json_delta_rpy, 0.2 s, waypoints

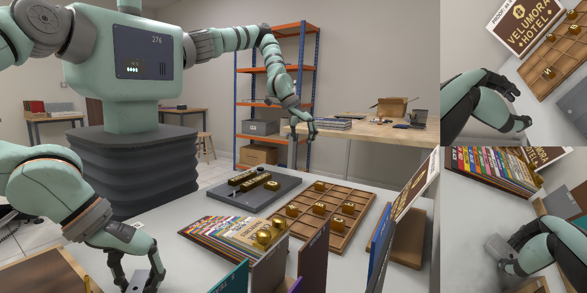R 406 -258 16, 0 0 -100, 73 69 0, 20, tips 13 22 104, 17 54 105, 3 55 105. L 385 380 142, 0 0 -100, -100 0 0, 34, tips 13 -16 105, 20 -63 105, 5 -63 106. Base. Camera 713 -420 303, -64 74 -22, 76 65 0

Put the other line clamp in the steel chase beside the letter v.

{"right": {"position": {"x": -0.4, "y": -0.2, "z": 17.6}, "grip": 0.07, "thumb": {"thumb_x": 1.3, "thumb_y": 15.8, "thumb_z": -4.7}, "index": {"index_x": -0.3, "index_y": -11.7, "index_z": -3.8}, "middle": {"middle_x": 0.3, "middle_y": -5.5, "middle_z": -1.8}}, "left": {"position": {"x": 0.1, "y": 0.0, "z": 0.0}, "thumb": {"thumb_x": 0.1, "thumb_y": 0.0, "thumb_z": 0.0}, "index": {"index_x": -0.6, "index_y": 0.3, "index_z": -0.1}, "middle": {"middle_x": 0.0, "middle_y": 0.1, "middle_z": 0.0}}, "base": {"forward": 0.1, "left": 0.1, "turn_left": 0.0}}
